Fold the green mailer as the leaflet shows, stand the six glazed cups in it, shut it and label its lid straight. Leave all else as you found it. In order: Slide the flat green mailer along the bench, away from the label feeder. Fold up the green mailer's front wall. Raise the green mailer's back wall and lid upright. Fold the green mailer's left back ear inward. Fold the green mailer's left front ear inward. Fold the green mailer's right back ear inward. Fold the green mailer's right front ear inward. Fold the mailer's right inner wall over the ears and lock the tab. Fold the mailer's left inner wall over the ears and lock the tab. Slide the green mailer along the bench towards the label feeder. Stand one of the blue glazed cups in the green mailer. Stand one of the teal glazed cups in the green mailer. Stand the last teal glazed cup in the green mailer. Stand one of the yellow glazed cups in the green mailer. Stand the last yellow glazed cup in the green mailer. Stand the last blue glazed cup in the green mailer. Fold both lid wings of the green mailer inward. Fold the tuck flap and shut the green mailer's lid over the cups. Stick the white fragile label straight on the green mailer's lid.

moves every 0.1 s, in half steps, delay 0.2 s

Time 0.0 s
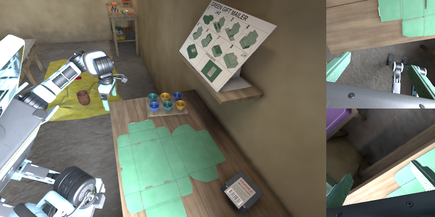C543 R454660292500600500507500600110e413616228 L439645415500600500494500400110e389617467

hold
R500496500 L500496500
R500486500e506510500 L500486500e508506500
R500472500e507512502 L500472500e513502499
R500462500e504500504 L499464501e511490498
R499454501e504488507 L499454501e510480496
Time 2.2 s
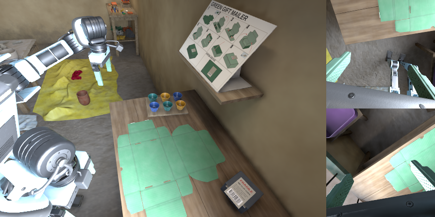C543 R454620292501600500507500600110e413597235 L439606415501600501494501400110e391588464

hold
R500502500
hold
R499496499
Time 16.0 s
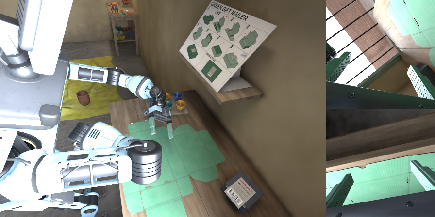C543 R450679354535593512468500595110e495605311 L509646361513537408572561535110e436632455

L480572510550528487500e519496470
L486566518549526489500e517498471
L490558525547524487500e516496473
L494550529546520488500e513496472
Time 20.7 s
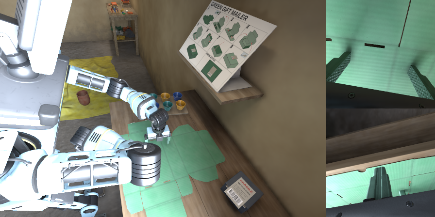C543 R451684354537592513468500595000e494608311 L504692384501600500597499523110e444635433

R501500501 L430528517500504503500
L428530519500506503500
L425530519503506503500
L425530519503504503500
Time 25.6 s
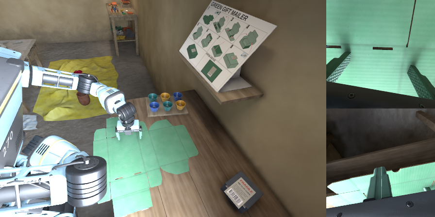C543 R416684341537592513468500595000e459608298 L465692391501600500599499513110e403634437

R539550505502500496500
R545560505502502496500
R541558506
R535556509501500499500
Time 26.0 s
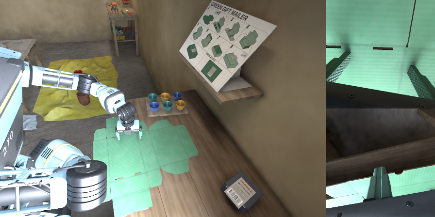C543 R421690341539591513468500595000e459610296 L465692391501600500599499513110e403634437

R531548510
R518522508
R508492503
R503476503
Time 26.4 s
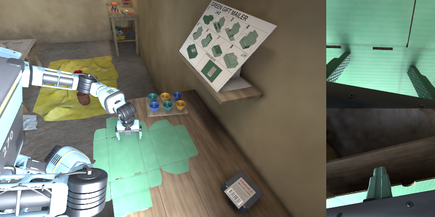C543 R428701343540591513469500595000e459615293 L465692391501600500599499513110e403634437

R501472501
R507466502
R514458506
R522452510497500503500
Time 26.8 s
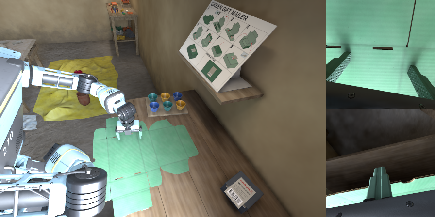C543 R428697343540591514468500595000e459612292 L465692391501600500599499513110e403634437

R532452512497500505500
R542458516498500507500
R551466518497500508500
R558476520498500510500e501458475
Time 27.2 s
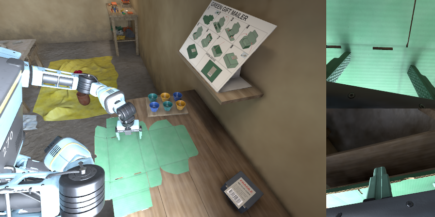C543 R431688344537592512468500595000e461603289 L465692391501600500599499513110e403634437

R563486522497500511500
R561494523497500511500
R564496523497502511500
R558504520
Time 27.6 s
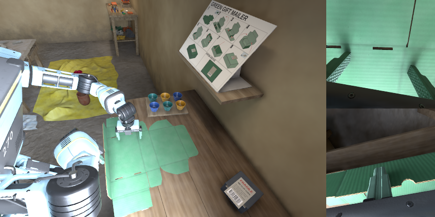C543 R443682348529595510468500595000e461595284 L465692391501600500599499513110e403634437

R550510517498500504500
R532508512
R511500503501502499500
R478482485507510502500
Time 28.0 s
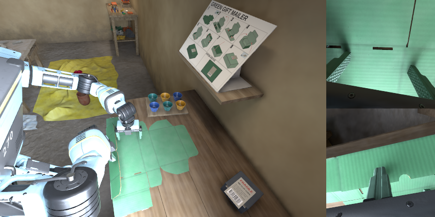C543 R453683351523597508468500595000e461594283 L465692391501600500599499513110e403634437

R447462465511520506500
R438446448512526511500e495476440
R453438445514528512510e490468426
R487454455518526517508
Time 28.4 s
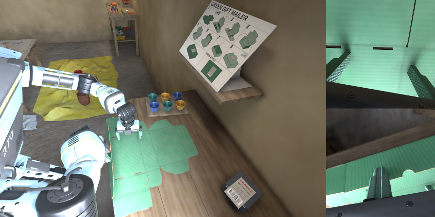C543 R446677346522597511478494597000e461592277 L465692391501600500599499513110e403634437

R516476467520524522507 L489526502500500503489
R530486473521522524500 L492500500501494501500
R530488476522518521500 L496474496501488501500
R519492485514510512500 L503468495500490500500
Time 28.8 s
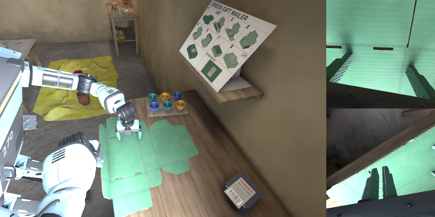C543 R444669337512597521498479598010e458589259 L465692391501600500599499513099e403634437

R506498495504504504500
R500502500
hold
hold
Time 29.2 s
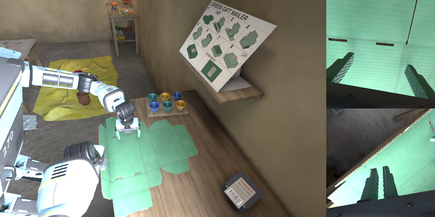C543 R448667334506596529507471595010e454591247 L465688390501600501598499519099e403633438

hold
hold
hold
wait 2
R497504500 L500502500
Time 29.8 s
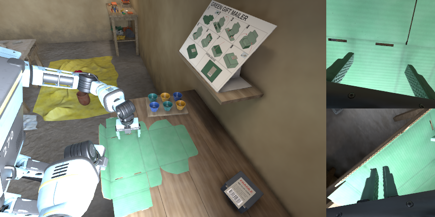C543 R448667335506596528507471596010e454591247 L465688391501600501598499519099e403633438

hold
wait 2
R512494489509508510505 L500466492500494494491
R525488477520518520511 L500434482500488492480
R533486471524522524500 L482430471503490489500
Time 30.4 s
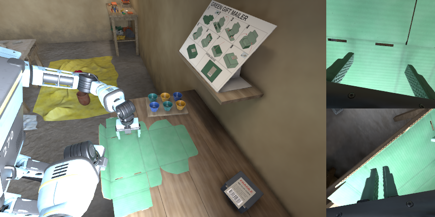C543 R447668335506596528507471596010e454591247 L465688391501600501598499519099e403633438

R533488473524520524506 L459448464503492489469
R535488479520520522500 L447458462503494489500
R536488481519522524507 L443462460505496488468
R538492482519524524500 L442464456505498488500e505486503
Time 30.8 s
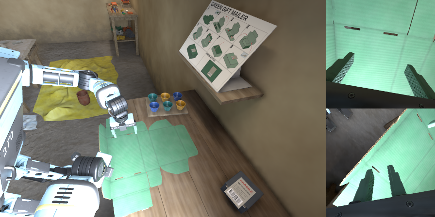C543 R453665329496590543525459588027e446594232 L460675385508600502596491526090e404630440

R539494487517524522507 L443468454504498486492e513470502
R540498491513524523500 L446480457504498486500e514470498
R543498497510526523509 L448496460504498486500e516472491
R544502498510526523500 L451508460504496486500e515488481
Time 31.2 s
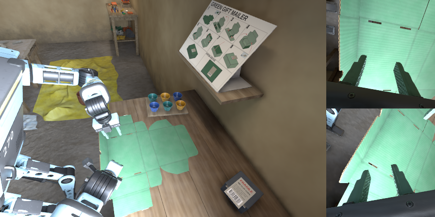C543 R461663325490582556547454576041e441597226 L448667375519598506594480527054e405626441

R545504502509528525509 L455514459504496486497e517492474
R547506504506528524500 L455518459505496485500e523482469
R546504507506528524508 L458516462505498485500e525482465
R546506507506528524500 L474510477e514494477
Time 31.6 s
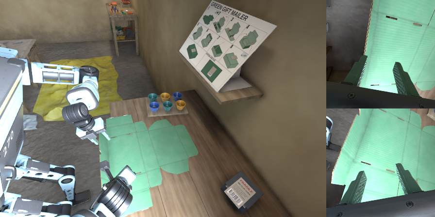C543 R471663325488576564568460561059e441599226 L437668367529595509591469529051e408623437

R548508508506528524509
R549506507506528524500e515506519
R548508505506528524509
R549506507506528524500
